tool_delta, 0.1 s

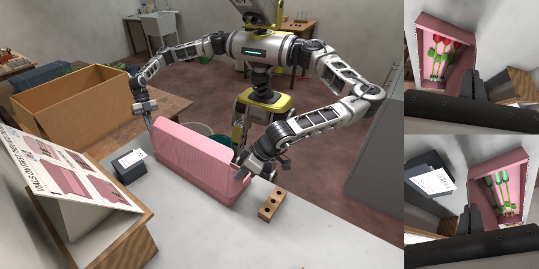R -296 557 779, 16 85 -51, 82 18 55, 2. L 62 557 468, -53 85 8, -43 -18 -89, 2. Base. Camera 1535, -7 62 78, 99 11 0

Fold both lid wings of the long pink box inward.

R500512501517498524498 L501488502483498476498
